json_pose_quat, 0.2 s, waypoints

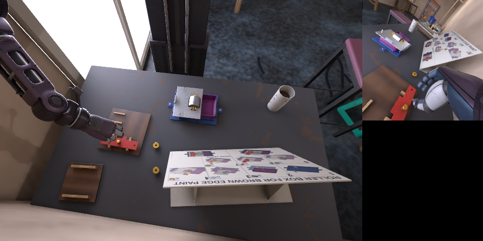R 389 -156 120, -5 1 -100, 12 99 1, 24, tips 12 21 104, 20 58 105, 5 58 105, -8 34 56, -18 33 50. Base. Camera 575 107 694, -41 -7 -91, -14 99 -1
{"arm": {"position": [0.389, -0.156, 0.120], "rotation": [0.024, -0.058, -0.998, -0.004], "gripper": 0.024, "thumb": [0.012, 0.021, 0.104], "index": [0.020, 0.058, 0.105], "middle": [0.005, 0.058, 0.105], "ring": [-0.008, 0.034, 0.056], "little": [-0.018, 0.033, 0.050]}, "base": [0.000, 0.000, 0.000]}

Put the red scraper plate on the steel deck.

{"arm": {"position": [0.396, -0.164, 0.078], "rotation": [0.006, -0.034, -0.999, -0.002], "ring": [-0.008, 0.034, 0.055]}}
